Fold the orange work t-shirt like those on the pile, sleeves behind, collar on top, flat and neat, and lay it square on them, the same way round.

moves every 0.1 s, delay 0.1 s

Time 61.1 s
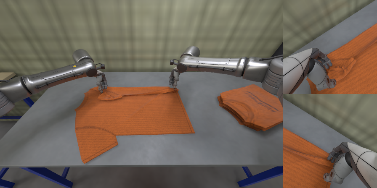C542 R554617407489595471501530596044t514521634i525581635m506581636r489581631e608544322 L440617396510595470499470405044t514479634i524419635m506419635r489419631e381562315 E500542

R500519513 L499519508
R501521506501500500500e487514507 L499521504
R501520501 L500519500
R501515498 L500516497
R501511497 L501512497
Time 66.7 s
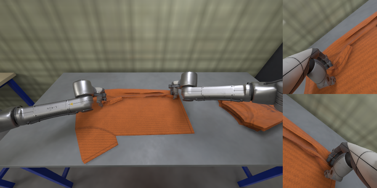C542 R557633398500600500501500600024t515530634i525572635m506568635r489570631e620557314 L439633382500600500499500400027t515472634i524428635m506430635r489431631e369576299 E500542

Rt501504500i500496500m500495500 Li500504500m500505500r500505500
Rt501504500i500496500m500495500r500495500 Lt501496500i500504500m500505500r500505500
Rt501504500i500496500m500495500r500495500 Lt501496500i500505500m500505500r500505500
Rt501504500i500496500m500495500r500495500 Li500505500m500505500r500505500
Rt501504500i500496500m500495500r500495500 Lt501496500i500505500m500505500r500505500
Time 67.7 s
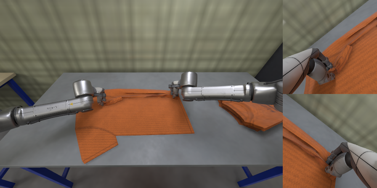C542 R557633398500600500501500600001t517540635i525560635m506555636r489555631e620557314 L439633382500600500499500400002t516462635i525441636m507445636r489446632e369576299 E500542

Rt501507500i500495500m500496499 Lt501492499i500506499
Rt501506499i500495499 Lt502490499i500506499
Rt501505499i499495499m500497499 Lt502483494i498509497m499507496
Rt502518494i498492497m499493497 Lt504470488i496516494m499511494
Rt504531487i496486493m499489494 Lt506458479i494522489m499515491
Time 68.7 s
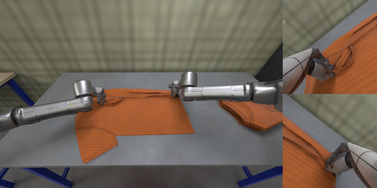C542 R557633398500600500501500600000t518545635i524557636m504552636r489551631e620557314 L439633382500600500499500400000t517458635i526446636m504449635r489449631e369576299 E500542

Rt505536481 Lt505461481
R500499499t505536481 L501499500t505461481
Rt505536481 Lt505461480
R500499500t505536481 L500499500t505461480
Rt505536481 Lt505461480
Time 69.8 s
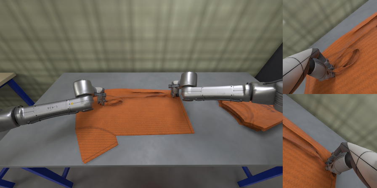C542 R557633399500600500501500600000t518546635i524557636m503550635r489549631e620557314 L439633382500600500499500400000t517458635i526445636m504449635r489449631e369576299 E500542

Rt505536481 Lt505461481
Rt505536481 Lt505461480
Rt505536481 Lt505461480
Rt505536481 Lt505461480
Rt505536481 Lt505461480
Rt505536481 Lt505461481
R500498501t505536481 L500497501t505461481
R500495503t505536481 L500491505t505461480
R500491506t505536481 L501484510t505461480
R500488508t505536481 L501479514t505461480
R500487510t505536481 L500477516t505461480e506486513
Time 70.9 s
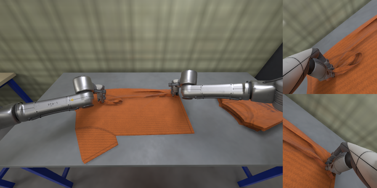C542 R557631401500600500501500600000t518546635i524557636m503550635r489549631e619556314 L439629386500600500498500400000t517458635i526445636m504449635r489449631e370574301 E500542

R500488511t505536481e492492507 L500476518t505461481e507485514
R501489511t505536481 L500477519t505461481
R501489512t505536481 L501478520t505461480
R500491512t505536481 L500480521t505461480
R500491513t505536481 L500480521t505461480
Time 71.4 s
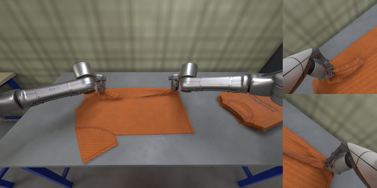C542 R557625407500600500501500600000t518546635i524557636m503550635r489549631e617552317 L439617396500600500499500400000t517458635i526445636m504449635r489449631e373567307 E500542

R500492513t505536481 L501481522t505461480
R501492514t505536481 L501482523t505461480
R501492515t505536481 L501484523t505461480
R501493515t505536481 L501486524t505461480
R501495515t505536481 L501490526t505461480
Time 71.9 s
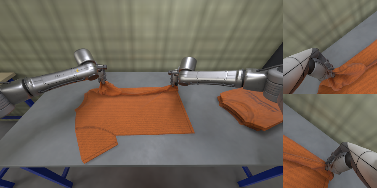C542 R557622415500600500501500600000t518546635i524557636m503550635r489549631e612550320 L439609408500600499498499400000t517458635i526445636m504449635r489449631e380562314 E500542

R501498516t505536481 L501494527t505461480
R501500517t505536481 L501497528t505461480e523498517
R501501517t505536481 L501499528t505461480e524497517
R500501515t505536481e483503509 L501500527t505461480
R501502514t505536481e483504509 L501501524t505461480
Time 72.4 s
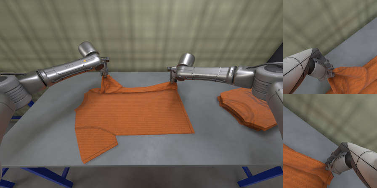C542 R558622424500600500501500600000t518546635i524557636m503550635r489549631e606551323 L440607423500600499498499400000t517458635i526445636m504449635r489449631e390560322 E500542

R501502511t505536481e484504509 L500500520t505461480
R501503508t505536481e487505506 L500501515t505461480
R500502504t505536481e490505505 L501501509t505461480
R501500501t505536481e494506503 Lt505461480
R500499499t505536481 Lt505461480
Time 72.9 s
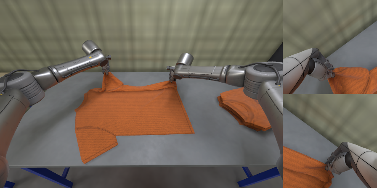C542 R558624429500600500501500600000t518546635i524557636m503550635r489549631e601552326 L441608432500600499498499400000t517458635i526445636m504449635r489449631e399560326 E500542

Rt505536481 Lt505461480
Rt505536481 Lt505461480
Rt505536481 Lt505461480
Rt505536481 Lt505461480
Rt505536481 Lt505461480
Rt505536481 Lt505461480
Rt505536481 Lt505461480
Rt505536481 Lt505461480
Rt505536481 Lt505461480
Rt505536481 Lt505461480
Rt505536481 L500498499t505461480
R500497500t505536481 L500494500t505461480
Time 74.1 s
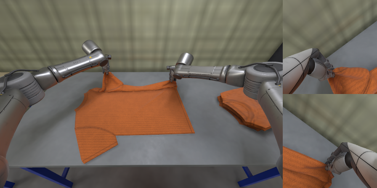C542 R558623429500600500501500600000t518546635i524557636m503550635r489549631e601552326 L440608432500600500499500400000t517458635i526445636m504449635r489449631e399560327 E500542

R500495501t505536481 L500490501t505461480
R501493501t505536481 L500485503t505461480
R501492502t505536481 L499481504t505461480
R501491502t505536481 L500478505t505461480
R500490502t505536481 L500478505t505461480
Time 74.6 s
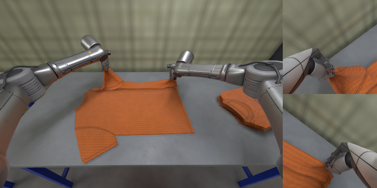C542 R559621430500600500501500600000t518546635i524557636m503550635r489549631e600551326 L440601434500600500498500400000t517458635i526445636m504449635r489449631e400557328 E500542

R500490502t505536481 L500479504t505461480
R500492502t505536481 L500481503t505461480
R500494501t505536481 L500486502t505461480
R500495501t505536481 L500489502t505461480
R500496500t505536481 L500493501t505461480
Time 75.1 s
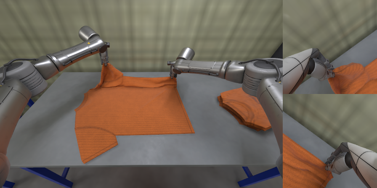C542 R559617432500600500501500600000t518546635i524557636m503550635r489549631e599549327 L440592437500600500498500400000t517458635i526445636m504449635r489449631e403552329 E500542

Rt505536481 Lt505461480
Rt505536481 Lt505461480
Rt505536481 Lt505461480
Rt505536481 Lt505461480
Rt505536481 L500499498t505461480
Rt505536481 Lt505461480
Rt505536481 Lt505461480
R501499496501500500500t505536481 L500499494502499500500t505461480
R501499491504500500500t505536481 L500499488504499500500t505461480
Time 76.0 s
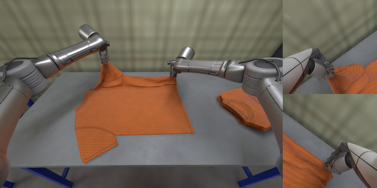C542 R559617432500600500501500600000t518546635i524557636m503550635r489549631e599549327 L440591437500600500499500400000t517458635i526445636m504449635r489449631e404551330 E500542

R501499485507500500500t505536481 L499500480507500500500t505461480
R501499481510500500500t505536481e522505488 L499500473510500500500t505461480e467509482
R500500479511500500500t505536481 L500502469511500500500t505461480
R500502478512500500500t505536481 L500504469511501500500t505461480
R500503481511500501500t505536481 L500507470511501499500t505461480
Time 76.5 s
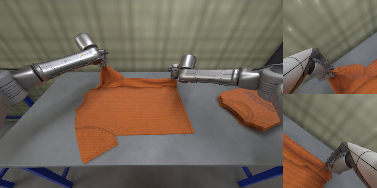C542 R559617425501599516501484599000t518546635i524557636m503550635r489549631e609551322 L440592426499599517499517401000t517458635i526445636m504449635r489449631e389556322 E500542

R500504483510500501500t505536481 L500509471510500499500t505461481
R501505485509500501500t505536481 L500512473508500500500t505461481
R501506487508499500500t505536481 L500515475507500500500t505461481
R501507489507500500500t505536481 L499518478506500500500t505461481
R500508490506500500500t505536481 L500521479506500500500t505461480
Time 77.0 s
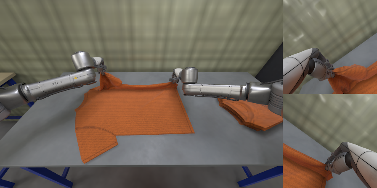C542 R559619418501595533501467595000t518546635i524557636m503550635r489549631e619560314 L440598413500594533499533406000t517457635i526445636m504449635r489449631e376565311 E500542

R500508490506500501500t505536481 L500522480506500500500t505461480
R500509490506500501500t505536481e504515494 L500522480506501499500t505461480e492519484
R501508491507500500500t505536481 L499521481506501499500t505461481
R501508491507500500500t505536481 L499521480506500500500t505461481
R501509491506500500500t505536481 L500521480506500500500t505462480
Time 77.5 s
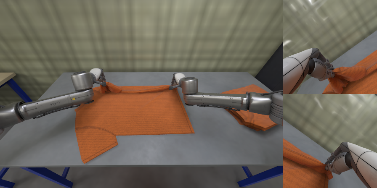C542 R559624414501590543501457590000t518546635i524557636m503550635r489549631e622567310 L439609404500590543499543410000t517457635i526445636m504449635r489449631e371576302 E500542

R500508491506500500500t505536481 L501521479506500500500t505462480
R500507490506500500500t505536481 L500520478506500500500t505462480
R500507490506500500500t505536481 L500519478506500500500t505462481
R500507490506500500500t505536481 L500518478506500500500t505462481
R500507491507499500500t505536481 L500519478506500500500t505462481e498518482
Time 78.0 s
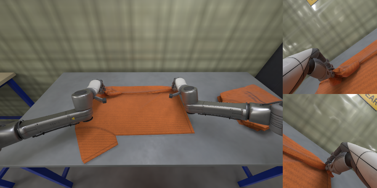C542 R559627410501585553501447585000t518546635i524557636m503550635r489549631e624576306 L439620393500585553499553415000t517457635i526445636m504449635r489449631e369588292 E500542

R500506491506499500500t505536481 L500518479506500500500t505462481
R500506492505500501500t505536481 L500516481505500500500t505462481
R500505493505500501500t505536481 L500514484504500500500t505462481
R500503495504500500500t505536481 L500511487503500500500t505462481
R500502497t505536481 L500506492502500500500t505462481
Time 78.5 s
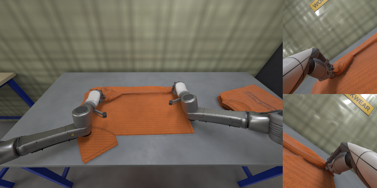C542 R559631406500580561501439580000t518546635i524557636m503550635r489549631e625583302 L439628384500580561499561420000t517457635i526445636m504449635r489449631e367597282 E500542

R500500499501500500500t505536481i496477489 L500502496t505462481
Rt505536481 Lt505462481
R501499499t505536481 Lt505462481
Rt505535481 Lt505462481
Rt505535481 Lt505462481
Rt505535481 Lt505462481
Rt504535482 Lt505462481
Rt504535482 Lt505462481
Rt504535482 L500500498t505462481
R500499498t504535481 L500501497t505462481
